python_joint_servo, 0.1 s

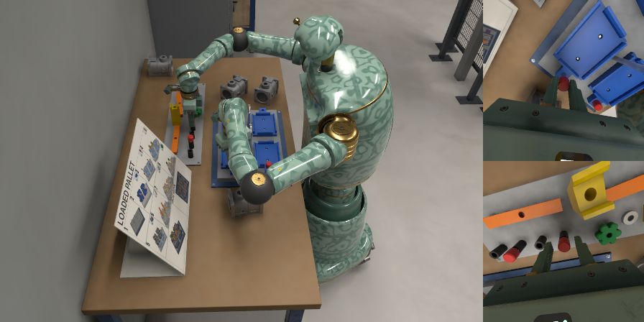R joints 108 22 -96 79 -119 104 22, 593 -113 52, 1 -1 -100, 2 -100 1, 42. L joints 102 40 -80 123 136 -122 -114, 429 143 92, 0 1 -100, -86 -51 0, 20. Torso joints 213. Base. Camera 420 1139 1104, -1 -70 -72, -100 2 0
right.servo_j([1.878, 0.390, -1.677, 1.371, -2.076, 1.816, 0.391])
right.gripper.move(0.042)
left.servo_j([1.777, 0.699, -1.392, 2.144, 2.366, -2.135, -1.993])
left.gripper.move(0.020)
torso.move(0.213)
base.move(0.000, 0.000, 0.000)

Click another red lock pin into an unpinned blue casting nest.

right.servo_j([1.879, 0.391, -1.677, 1.372, -2.075, 1.816, 0.391])
left.servo_j([1.767, 0.700, -1.391, 2.144, 2.356, -2.132, -1.997])
left.gripper.move(0.000)
base.move(0.000, 0.000, 0.001)
